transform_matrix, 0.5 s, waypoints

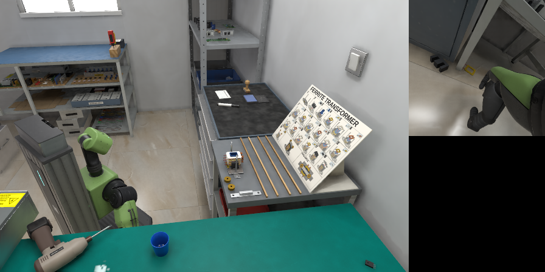R 297 -391 90, -2 7 -100, 56 -83 -7, 32, tips 16 14 108, 16 79 109, 6 43 74, -10 40 66. Base. Camera -349 -1023 1519, 65 54 -54, 63 -77 -1
matrix: 0.829 0.559 -0.023 0.297 0.559 -0.826 0.067 -0.391 0.018 -0.068 -0.997 0.090; gripper: 0.032; thumb: 0.016 0.014 0.108; index: 0.016 0.079 0.109; middle: 0.006 0.043 0.074; ring: -0.010 0.040 0.066
base: 0.000 0.000 0.000

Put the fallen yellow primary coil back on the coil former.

matrix: 0.829 0.558 -0.022 0.297 0.559 -0.827 0.064 -0.391 0.018 -0.065 -0.998 0.050; ring: -0.010 0.040 0.067
